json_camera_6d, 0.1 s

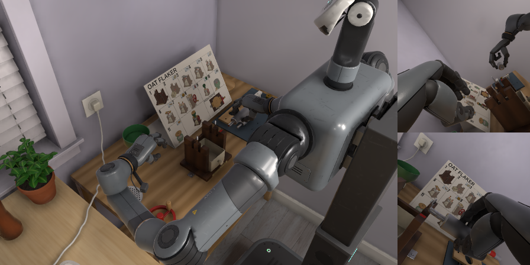R 162 -66 1360, -33 45 83, -69 -71 11, 23, tips 17 28 123, 25 67 124, 6 68 124, -13 42 57. L -130 59 1155, 33 13 94, -36 93 0, 20, tips 17 -28 123, 25 -65 125, 6 -65 124, -13 -40 66. Base. Camera 1090, 0 -72 -69
{"right": {"position": [0.162, -0.066, 1.360], "rotation": [-0.641, 0.537, -0.548, -0.693, -0.712, 0.114], "gripper": 0.023, "thumb": [0.017, 0.028, 0.123], "index": [0.025, 0.067, 0.124], "middle": [0.006, 0.068, 0.124], "ring": [-0.013, 0.042, 0.057]}, "left": {"position": [-0.130, 0.059, 1.155], "rotation": [0.873, 0.335, -0.354, -0.357, 0.934, 0.001], "gripper": 0.020, "thumb": [0.017, -0.028, 0.123], "index": [0.025, -0.065, 0.125], "middle": [0.006, -0.065, 0.124], "ring": [-0.013, -0.040, 0.066]}, "base": [0.000, 0.000, 0.000]}

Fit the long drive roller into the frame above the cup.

{"right": {"position": [0.127, -0.040, 1.331], "rotation": [-0.638, 0.535, -0.553, -0.662, -0.748, 0.041], "gripper": 0.008, "thumb": [0.021, 0.061, 0.109], "index": [0.023, 0.049, 0.118], "middle": [0.006, 0.051, 0.117], "ring": [-0.013, 0.041, 0.057]}, "left": {"position": [-0.130, 0.059, 1.155], "rotation": [0.873, 0.335, -0.354, -0.358, 0.934, 0.002], "gripper": 0.021, "thumb": [0.016, -0.028, 0.124], "index": [0.026, -0.066, 0.125], "middle": [0.006, -0.065, 0.124], "ring": [-0.013, -0.041, 0.066]}, "base": [0.000, 0.000, 0.000]}
